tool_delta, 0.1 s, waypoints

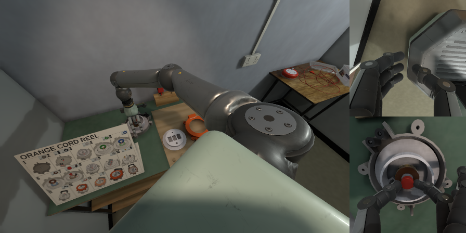R -258 675 501, 2 100 0, 35 0 -94, 20, tips 0 -20 145, 23 89 139, 0 17 146, -23 88 139. L -246 1103 -232, 0 100 1, 69 -1 72, 13, tips 0 17 145, 23 -15 147, 0 -15 147, -23 -15 147. Base. Head -46 52. Camera 1538, 0 79 62, 100 0 0

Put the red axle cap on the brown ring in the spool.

R500500504500500500485t500504499i500500500m500495498r500500500 L500500500501499501501t500500500i500499500m500499500r500499500 B500500500 E503500
